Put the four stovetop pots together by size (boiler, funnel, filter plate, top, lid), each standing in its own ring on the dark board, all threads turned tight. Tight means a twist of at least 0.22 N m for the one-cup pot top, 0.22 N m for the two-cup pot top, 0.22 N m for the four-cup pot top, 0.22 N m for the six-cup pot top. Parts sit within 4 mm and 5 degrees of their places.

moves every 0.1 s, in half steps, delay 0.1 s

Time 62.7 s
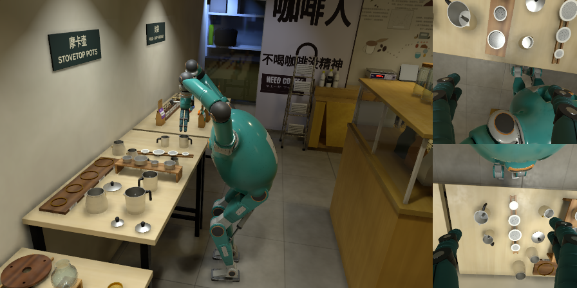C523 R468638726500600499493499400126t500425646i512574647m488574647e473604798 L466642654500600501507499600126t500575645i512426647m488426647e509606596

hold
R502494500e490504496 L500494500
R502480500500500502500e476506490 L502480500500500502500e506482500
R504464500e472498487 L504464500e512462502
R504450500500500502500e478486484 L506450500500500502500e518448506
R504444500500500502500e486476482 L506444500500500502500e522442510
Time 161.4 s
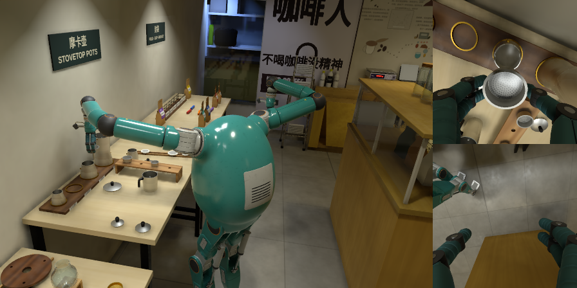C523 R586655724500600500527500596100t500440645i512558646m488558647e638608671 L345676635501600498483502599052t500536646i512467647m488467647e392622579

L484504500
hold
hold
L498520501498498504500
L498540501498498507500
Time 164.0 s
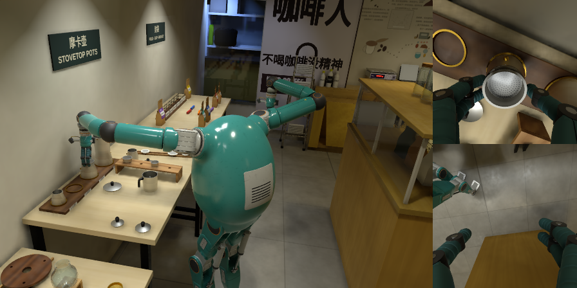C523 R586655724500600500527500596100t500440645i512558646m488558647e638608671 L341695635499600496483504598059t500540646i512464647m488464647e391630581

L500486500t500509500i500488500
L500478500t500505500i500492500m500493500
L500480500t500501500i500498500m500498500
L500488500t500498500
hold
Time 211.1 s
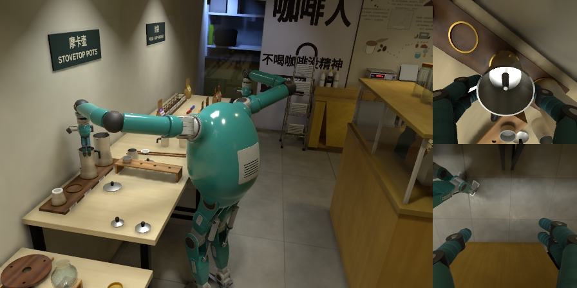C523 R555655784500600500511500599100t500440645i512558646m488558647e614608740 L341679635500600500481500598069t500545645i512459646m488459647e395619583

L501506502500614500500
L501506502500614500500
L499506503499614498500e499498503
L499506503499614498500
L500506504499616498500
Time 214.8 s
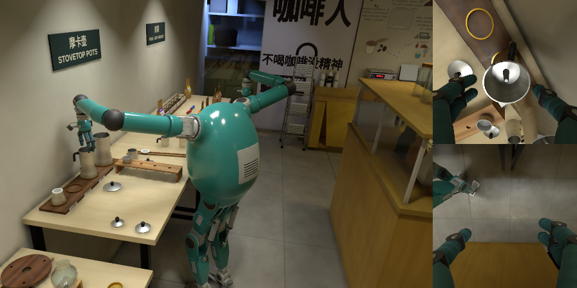C523 R554655784500600500511500599100t500440645i512558646m488558647e614608740 L341672634500600500416500554083t500551645i512451647m488451647e395617583

L501500502500386500500
L502500503500386500500
L501500502500388500500
L501500502500388500500e501492502
L499500503500386500500
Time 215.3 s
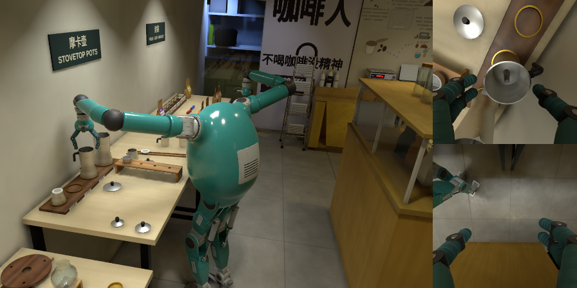C523 R554655784500600500511500599100t500440645i512558646m488558647e614608740 L341672635500600500417501445083t500551645i512451647m488451647e395616583

L499500503501386502500
L498502501498386501500
L498502501500386500500
L497508502500386500500
L498518501500392500500
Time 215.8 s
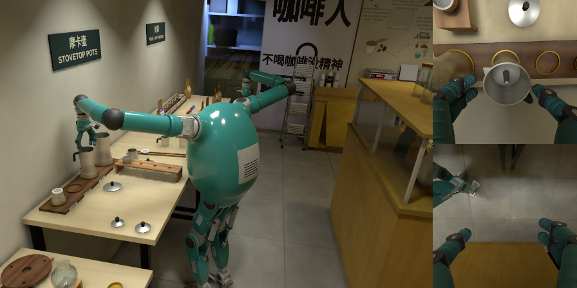C523 R554655784500600500511500599100t500440645i512558646m488558647e614608740 L341673635500600500496500400083t500551645i512451647m488451647e395616584

L500528500500418500500
L499530498500450500500
L499520498500476500500
L500508500
hold
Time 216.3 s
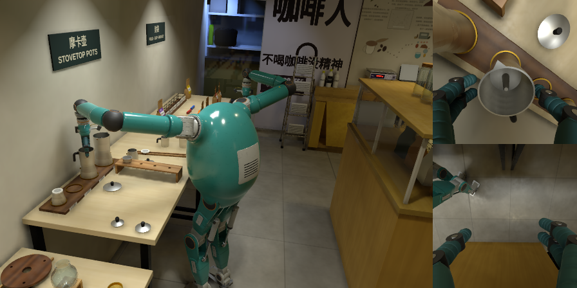C523 R554655784500600500511500599100t500440645i512558646m488558647e614608740 L341679635500600500539500408083t500551645i512451647m488451647e395618584

hold
Lt500496500i500504500m500504500
Lt500495500i500505500m500505500
Li500505500
Lt500502500i500505500m500505500
Li500505500m500505500
Li500505500m500505500
Li500505500m500505500
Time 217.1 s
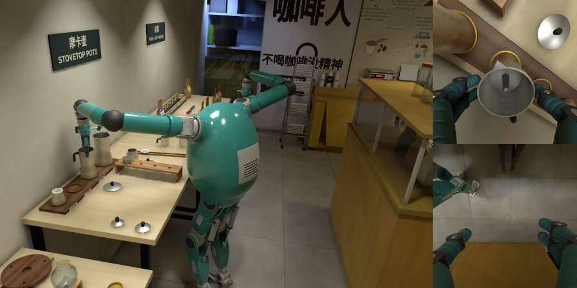C523 R554655784500600500511500599100t500440645i512558646m488558647e614608740 L341679636500600500538500408074t500550645i512459647m488458647e395618584

Li500505500m500499500
Li500505500m500499500
L500500500500502500500t500497500i500501500m500501500
L500504500500506500500t500487500i500507499m500509499
L500508500500516500500t500477498i500514498m500516498
L502508499500542500500t500472496i500521496m500520497
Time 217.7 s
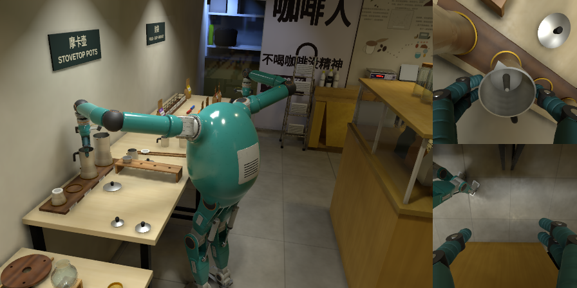C523 R554655784500600500511500599100t500440645i512558646m488558647e614608740 L341679636500600500533500406070t500548645i512461646m488460646e395618584

L501506497500570500500e502496499
L501506497500592500500t500473496i500521496m500521497
L501506497500606500500
L501506497499614498500
L501506497499616498500
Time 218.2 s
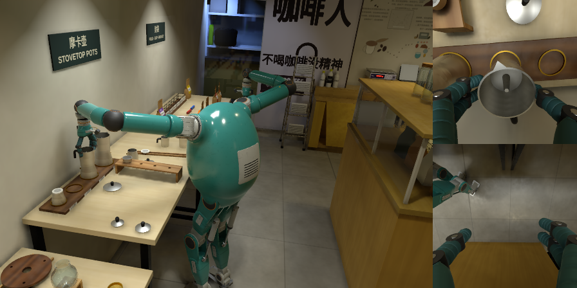C523 R555655784500600500511500599100t500440645i512558646m488558647e614608740 L341679635500600500452500412068t500547645i512462646m488460646e395618583

L501506497500614500500
L499506498500614500500
L499506498500616500500
L497506499499616498500e499498503
L497506499499614498500
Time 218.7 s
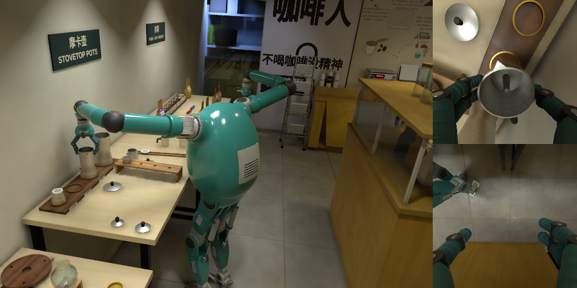C523 R555655784500600500511500599100t500440645i512558646m488558647e614608740 L341680634500600500400500499068t500547645i512462646m488460646e395618583

L497506499500614500500
L497506499500616500500
L497506502500616500500
L497506502499616498500
L498506504499614498500
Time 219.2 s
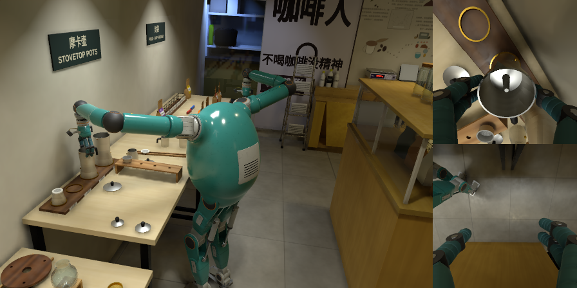C523 R554655784500600500511500599100t500440645i512558646m488558647e614608740 L340680634500600500450500586068t500547645i512462646m488460646e395619583

L498506504500614500500
L498506504500616500500
L499506503500616500500e498498504
L500506504499614498500
L500506504499614498500
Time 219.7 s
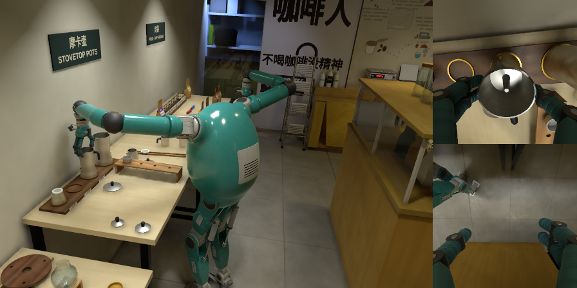C523 R554655784500600500511500599100t500440645i512558646m488558647e614608740 L340680634500600500550500587068t500547645i512462646m488460646e395620583

L500506504500616500500
L500506504500616500500
L502506503498616501500
L502506503497614499500
L502506503499612498500
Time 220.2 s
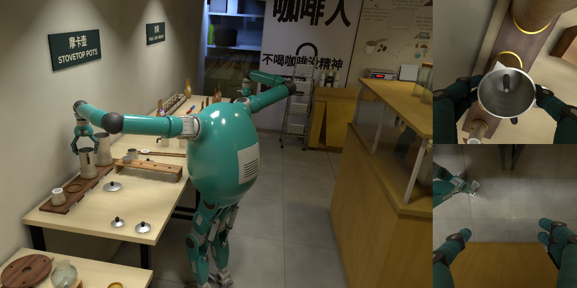C523 R555655784500600500511500599100t500440645i512558646m488558647e614608740 L340680635500600500600500499068t500547645i512462646m488460646e394621584

L502506503500598500500
L503504501500578500500e500496500
L501500502500550500500
L501498502500524500500
hold
